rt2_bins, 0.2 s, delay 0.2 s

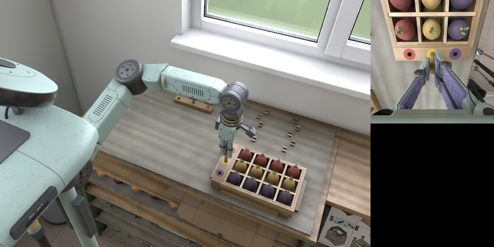R 559 -403 106, 0 0 -100, -100 1 0, 7. Base. Camera -210 -618 1014, 64 31 -70, 44 -90 0

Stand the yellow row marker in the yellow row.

0 128 128 119 128 128 128 255 128 128 128
